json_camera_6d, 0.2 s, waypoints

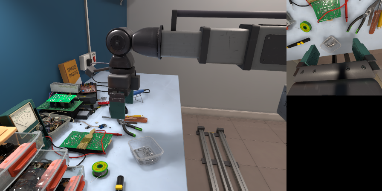R -59 31 572, -2 93 36, 16 -36 92, 94. Camera 378, 2 -93 -36
{"arm": {"position": [-0.059, 0.031, 0.572], "rotation": [-0.988, -0.074, 0.139, 0.156, -0.356, 0.922], "gripper": 0.094}}

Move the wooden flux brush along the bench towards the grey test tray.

{"arm": {"position": [-0.060, 0.049, 0.579], "rotation": [-0.988, -0.073, 0.139, 0.156, -0.356, 0.921], "gripper": 0.094}}
